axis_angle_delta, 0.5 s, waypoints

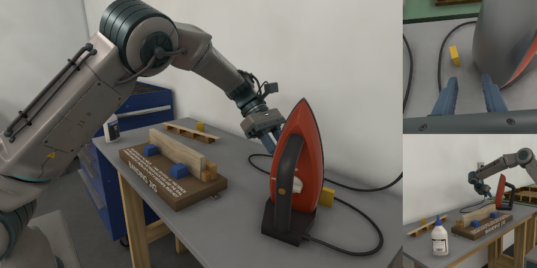R 643 -153 106, -1 -74 -68, -100 1 1, 33. Base. Camera 159 -467 364, 56 76 -34, 80 -60 -2

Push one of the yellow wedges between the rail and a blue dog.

position: 3.3 -7.3 -2.9; rotation: -1.00 0.00 0.10 2.3
base: 0.0 0.0 0.0
